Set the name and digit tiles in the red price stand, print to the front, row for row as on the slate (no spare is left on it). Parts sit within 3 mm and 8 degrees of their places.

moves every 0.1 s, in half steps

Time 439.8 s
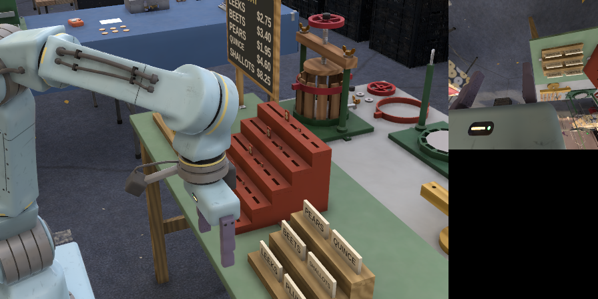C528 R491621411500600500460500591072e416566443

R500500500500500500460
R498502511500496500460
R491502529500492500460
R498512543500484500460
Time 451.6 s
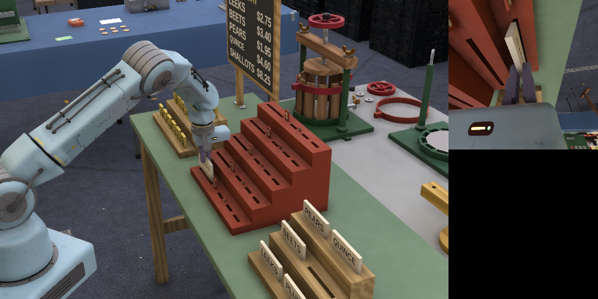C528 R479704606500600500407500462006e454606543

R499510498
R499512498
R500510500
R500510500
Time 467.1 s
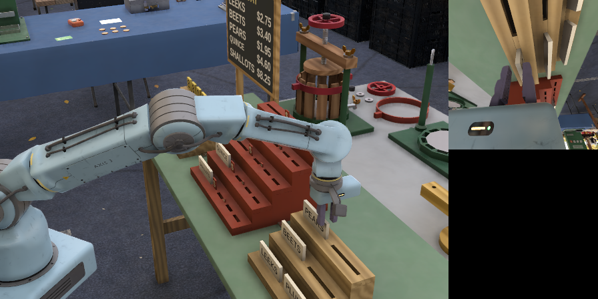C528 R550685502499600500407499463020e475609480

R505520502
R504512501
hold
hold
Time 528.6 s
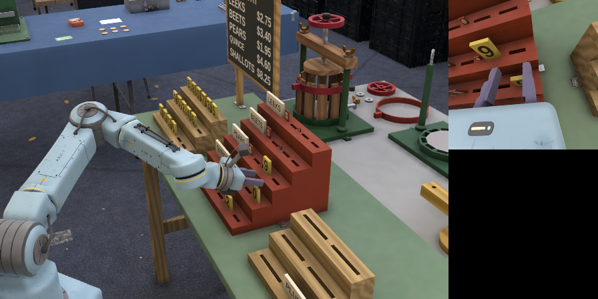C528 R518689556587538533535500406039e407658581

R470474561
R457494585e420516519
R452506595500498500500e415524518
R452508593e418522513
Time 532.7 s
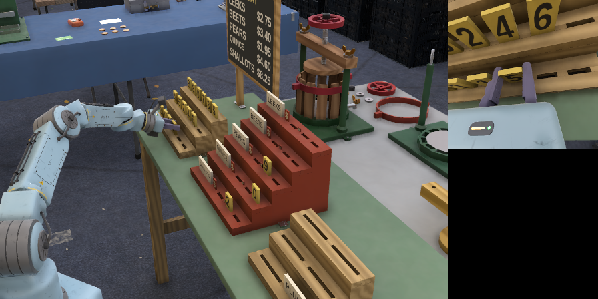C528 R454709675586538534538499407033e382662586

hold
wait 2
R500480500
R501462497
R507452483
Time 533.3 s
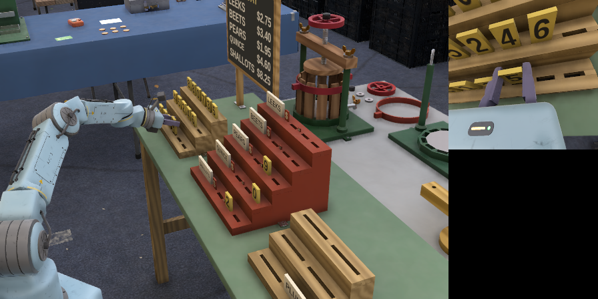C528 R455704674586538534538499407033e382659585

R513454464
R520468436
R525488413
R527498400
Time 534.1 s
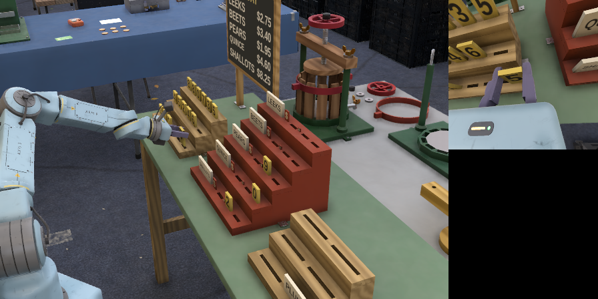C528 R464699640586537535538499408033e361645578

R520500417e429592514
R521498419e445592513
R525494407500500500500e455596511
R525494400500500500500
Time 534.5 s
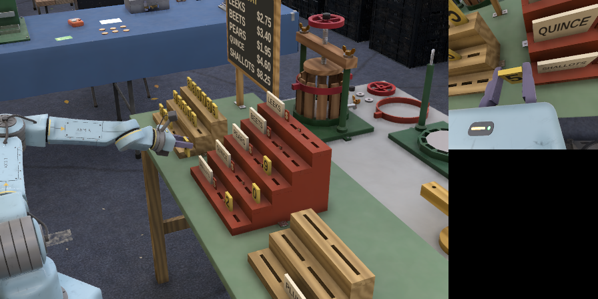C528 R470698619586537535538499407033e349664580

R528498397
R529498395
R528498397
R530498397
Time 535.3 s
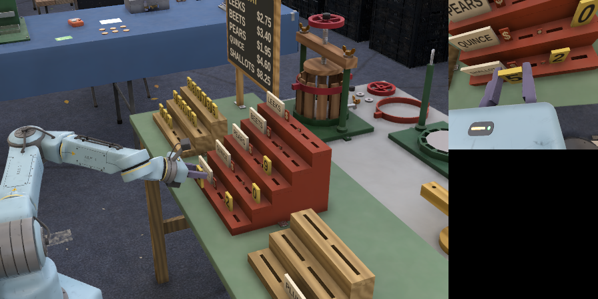C528 R481697576586537534537499407033e361676585

R542500401e594490514
R552504406
R566510416
R577510429
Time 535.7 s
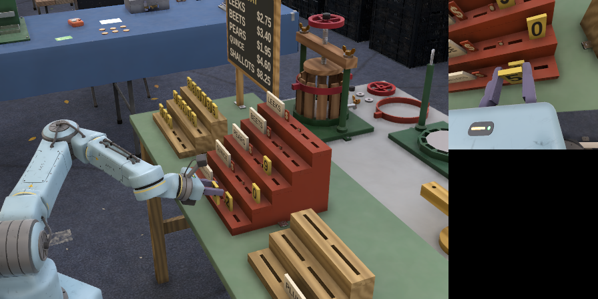C528 R495698554586537534537499407033e384673587

R575520449e611506491
R561528468
R535526486
R513518495
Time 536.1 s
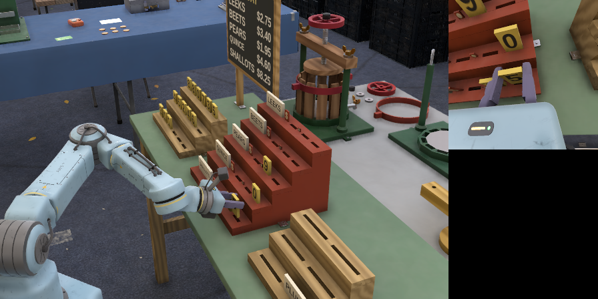C528 R506703548586538534537499407033e402675586

R502510499
hold
hold
hold
R501502502500502500500
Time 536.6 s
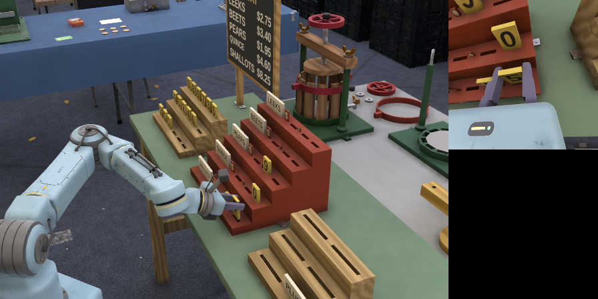C528 R506704548586538534537499407033e403676586

R501506502
R500510500503502501500
R500512500
R500512500
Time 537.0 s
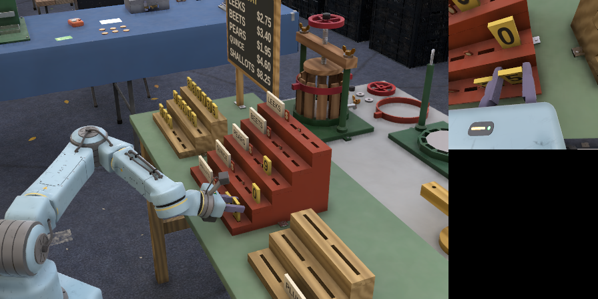C528 R506706548586538534536501407033e403677586

R500512500
R500514500
R500512500
R500510500
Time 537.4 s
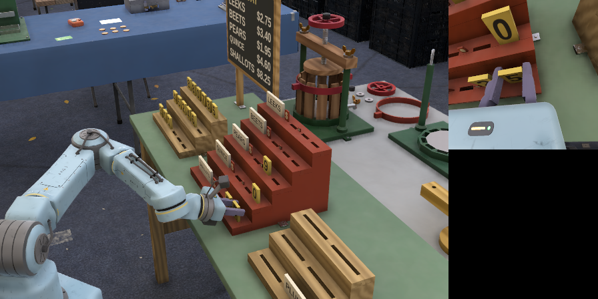C528 R506709548586538534536501407033e403679586

hold
hold
R500502500500500500510
R500502500500500500506
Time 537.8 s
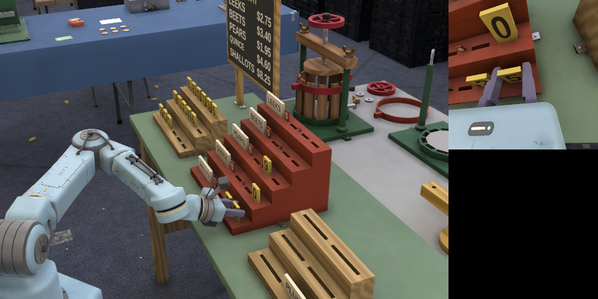C528 R506709548586538534536501407039e403680586

hold
hold
hold
hold
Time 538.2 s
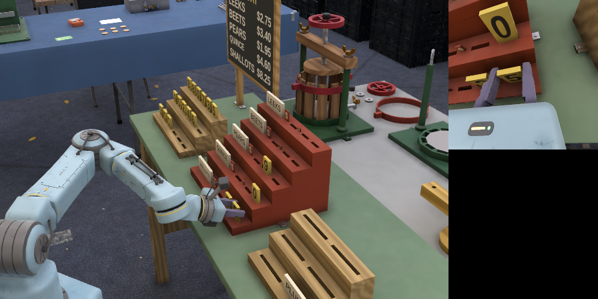C528 R506709548586538534536501407039e403680586

hold
hold
R499472498
R500444500
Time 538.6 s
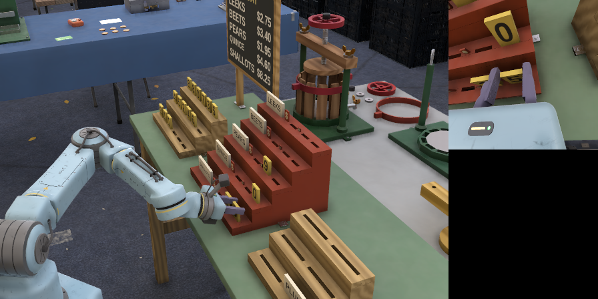C528 R506705548586538534536501407039e403678586

R494438513e479458501
R488450534e458476506
R480468564e434498510
R473482588
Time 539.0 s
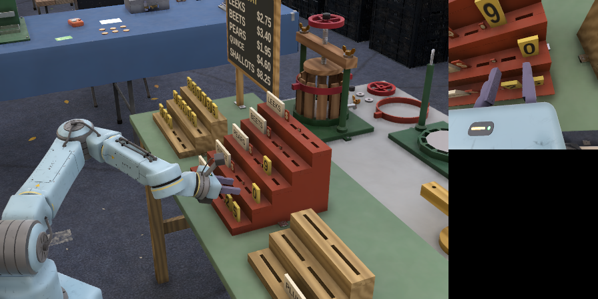C528 R503696558586538534536501407039e395672587

R471490601
R473490600
R474488602
R474488602e435504497
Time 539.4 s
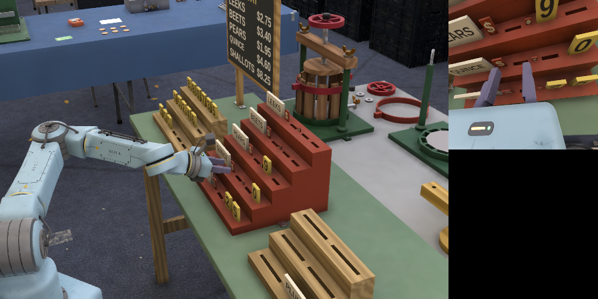C528 R498694577586538534536501407039e377674587

R475490600500498500500e446500495
R474490602e456494494
R473488600e464486493
R473488600e466480493
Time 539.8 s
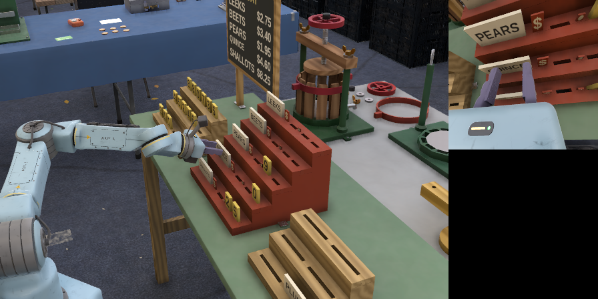C528 R492692599586538534537501407039e367673586

R473488600
R474488598500498500500
R477490593
R477490588e500468494
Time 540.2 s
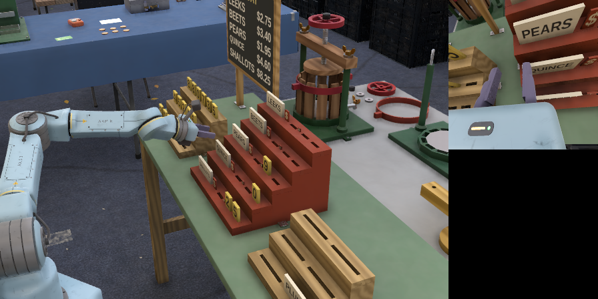C528 R486689623586538535537501407039e364665584

R478490584e504490499
R479490579e505508502
R480490579
R478492584499498498500
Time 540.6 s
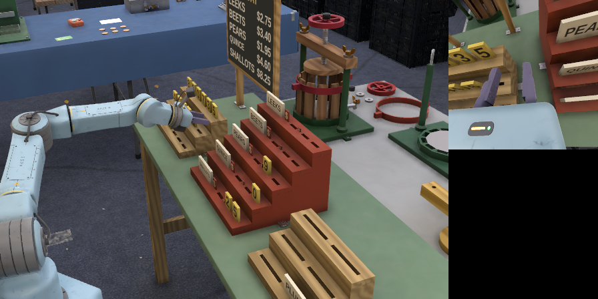C528 R481687641586538535537500407039e365666585

R477496588
R471500595
R469506595
R473514581
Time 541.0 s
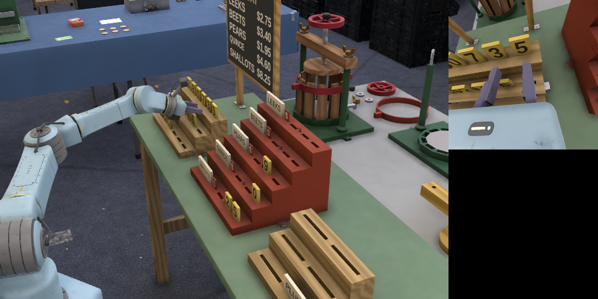C528 R476687659586537535538499407039e371677587

R479520562
R487520536501500502500
R494514513
R501508502
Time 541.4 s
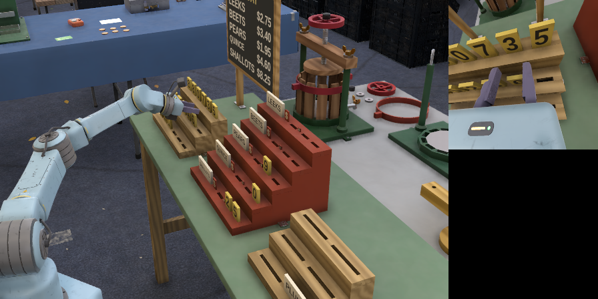C528 R472691667586538534537500407039e377682588

hold
hold
hold
R500516500
R502530499499500498500
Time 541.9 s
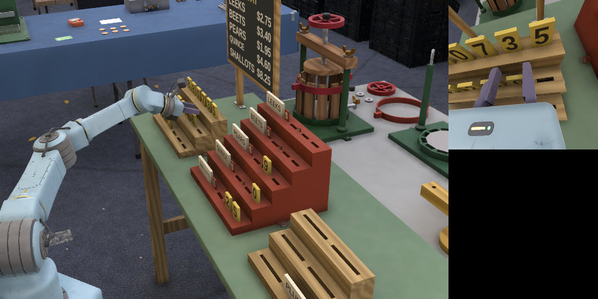C528 R473693667586538535537500407039e377683588

R503536501
R501528502
R499518503
hold
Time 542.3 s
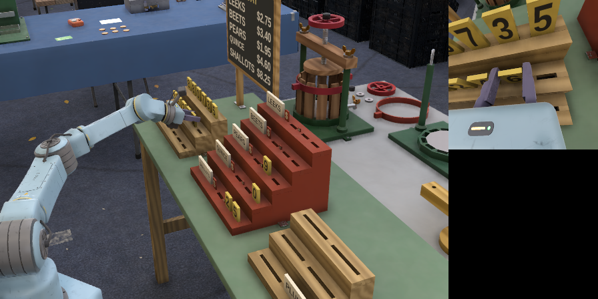C528 R473699668586537534537499407039e377687588

hold
R500502500500500500461
hold
hold
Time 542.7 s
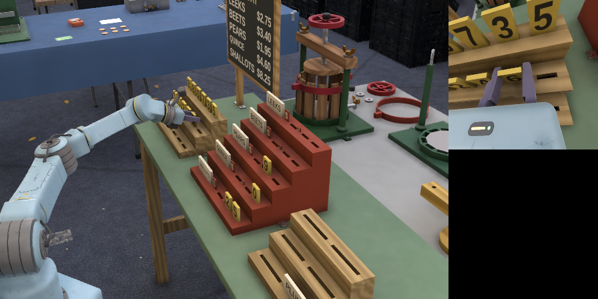C528 R473699668586537534537499407034e377687588

hold
hold
hold
R500482500
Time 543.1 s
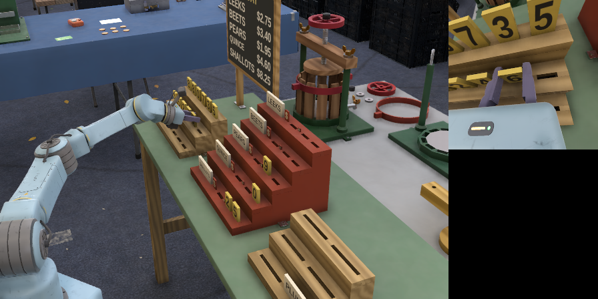C528 R473699668586537534537499407033e377687588

R499462496
R496450482
R494454464
R495470436
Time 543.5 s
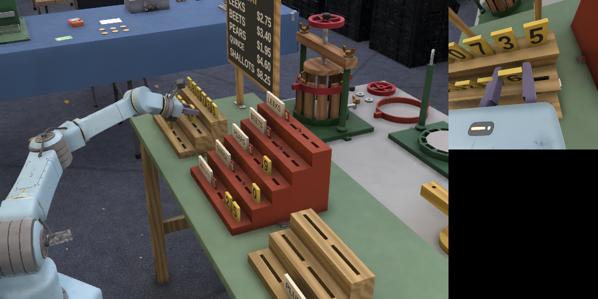C528 R472690664586537535538499407033e373681588

R499488411
R512498399
R524498399e463438485
R533498404e483448489
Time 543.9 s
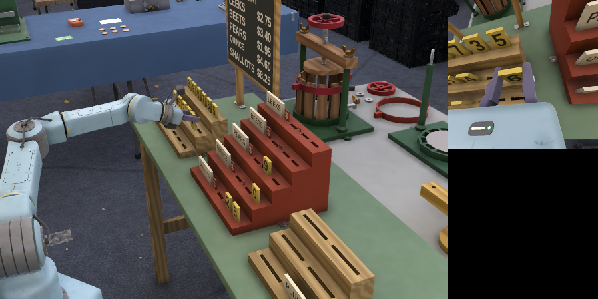C528 R474688643586537535538500407033e360669584

R533498412e496466493
R533498417e501478496
R533498417e508486499
R537498416e512506504
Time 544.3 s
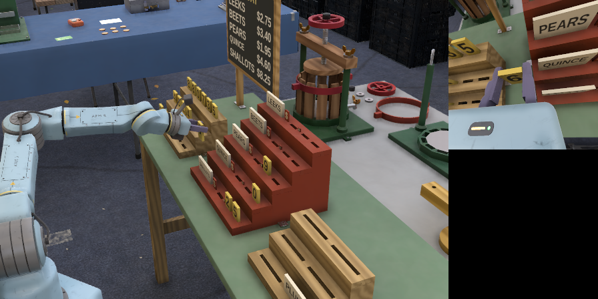C528 R482688625586537535538500407033e360664583

R539498410e520520508
R540496406500502500500e524522509
R540494402e535518509
R541496403e543510508
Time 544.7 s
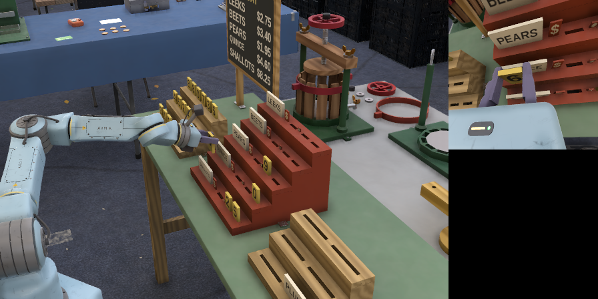C528 R489687607586537534537500407033e365668585

R543498403e551504508
R543498405e557496506
R546502406e567496504
R551506408e575492502
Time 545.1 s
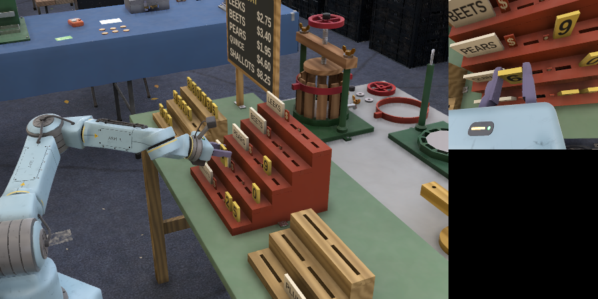C528 R500686584586537534537500407033e377668587

R561510412e590494499
R561514424e591496494
R551524446e573512496
R536530469
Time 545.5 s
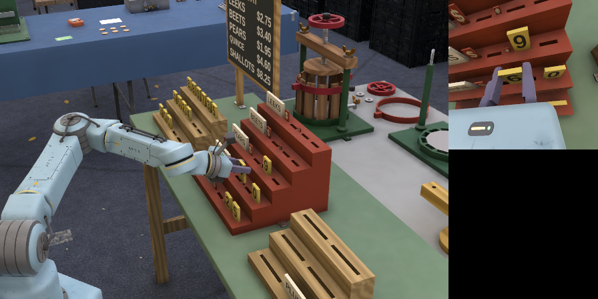C528 R512690567586537534537500407033e395668586

R517524488
R504514494
hold
R500502500
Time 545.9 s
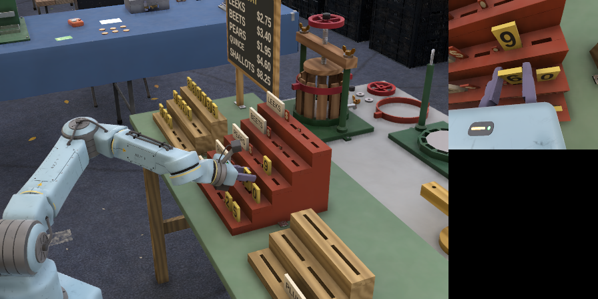C528 R514693565586537534537500407033e399671586

hold
hold
R500502500
R503506501501500502500
R503510501
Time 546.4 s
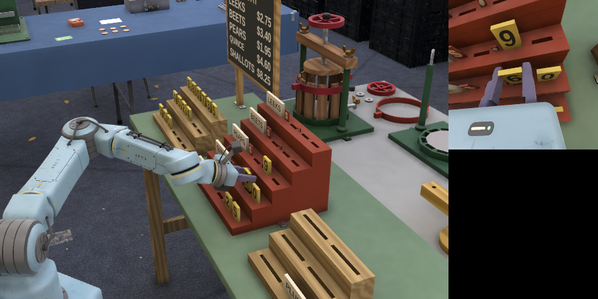C528 R515694566586538534537500407033e399671586

R502510499
R500510500
R500510500
R500512500
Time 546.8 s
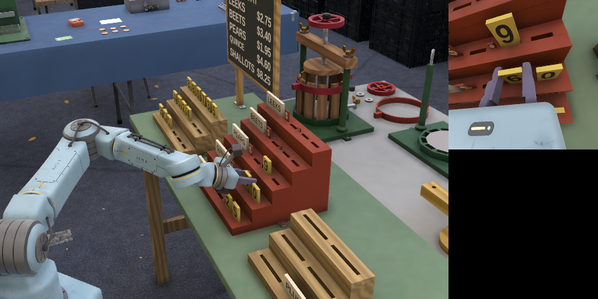C528 R515696566586538534537500407033e399672586

R500512500
R500512500
R500508500
R500504500
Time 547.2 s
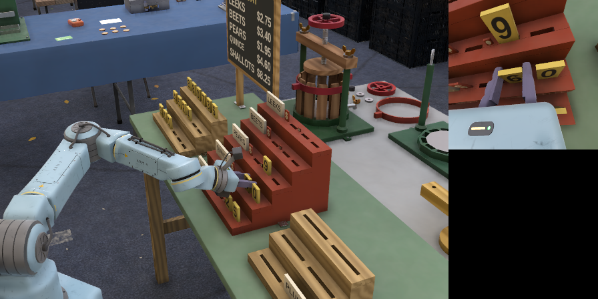C528 R515698566586538534537500407033e399674586

hold
hold
R500500500500500500510
R500500500500500500506
hold
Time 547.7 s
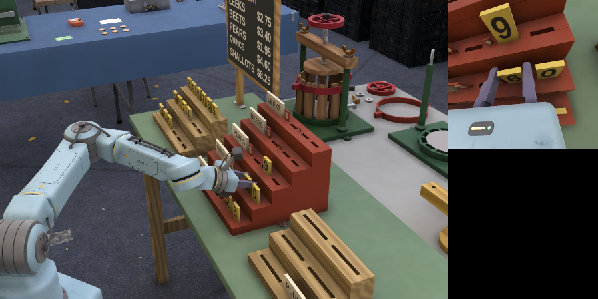C528 R515698566586538534537500407040e399674586

hold
hold
hold
R501472497
R500446500
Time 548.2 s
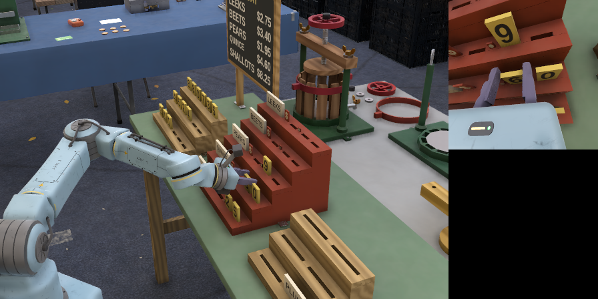C528 R515694565586538534537500407039e399672586

R493440511
R488450532e472472499
R481464562e457494504
R477482588
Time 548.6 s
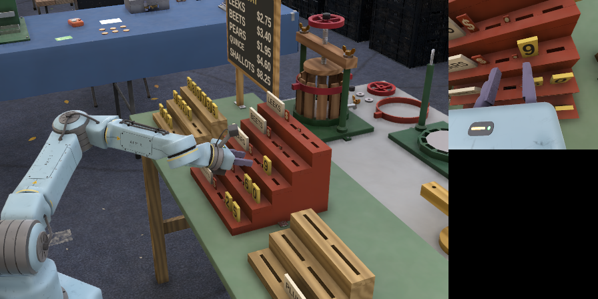C528 R512686572586538535537500407039e393666586

R475486600
R477486599
R479486598
R479486598e466498499
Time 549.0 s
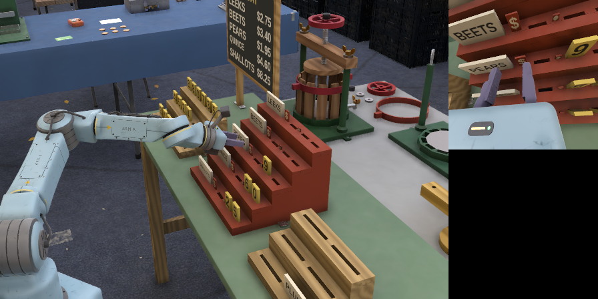C528 R507683594586538534537500407039e383665586

R478484596
R479484598
R479484600
R477486599500498500500e495488498
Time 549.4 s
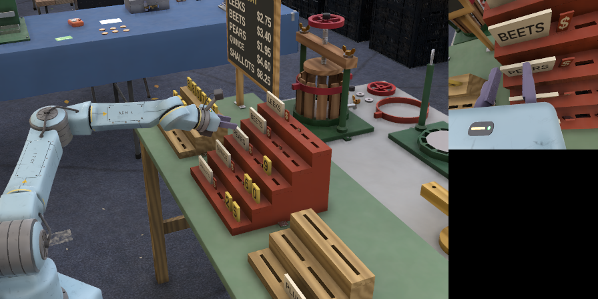C528 R502679618586538534537500407039e379662585

R477484599
R477486599
R477488599
R475494600
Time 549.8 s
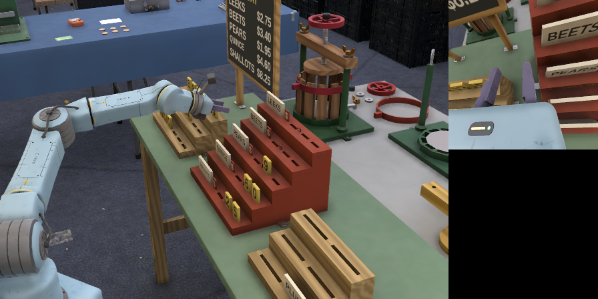C528 R497676640586538535538500407039e380663586

R474500598
R475504593
R477514575
R482522553
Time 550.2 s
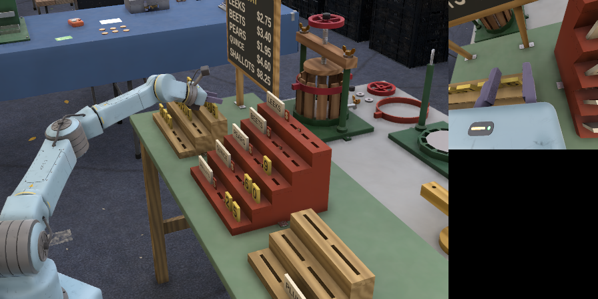C528 R492678658586538534537500407039e387672587

R489518529
R495514510
hold
hold
